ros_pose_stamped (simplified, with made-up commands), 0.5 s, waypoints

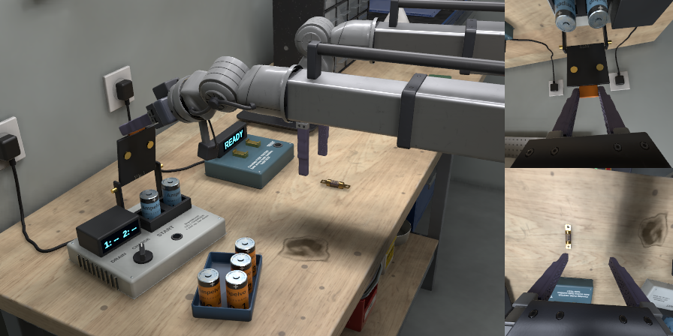R 673 -64 87, 0 0 -100, 0 100 0, 80. L 899 168 211, 87 -15 -48, 17 99 0, 36. Camera 286 840 597, 44 -76 -47, -87 -49 -3
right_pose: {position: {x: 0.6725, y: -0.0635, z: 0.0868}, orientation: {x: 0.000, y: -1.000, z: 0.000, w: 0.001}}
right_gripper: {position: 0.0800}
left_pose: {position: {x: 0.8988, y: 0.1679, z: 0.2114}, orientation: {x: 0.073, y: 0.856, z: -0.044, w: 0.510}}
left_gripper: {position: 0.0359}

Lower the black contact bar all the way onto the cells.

right_pose: {position: {x: 0.6722, y: -0.0634, z: 0.0868}, orientation: {x: 0.000, y: -1.000, z: 0.000, w: 0.000}}
left_pose: {position: {x: 0.8369, y: 0.1790, z: 0.1719}, orientation: {x: 0.076, y: 0.903, z: -0.034, w: 0.422}}
left_gripper: {position: 0.0300}
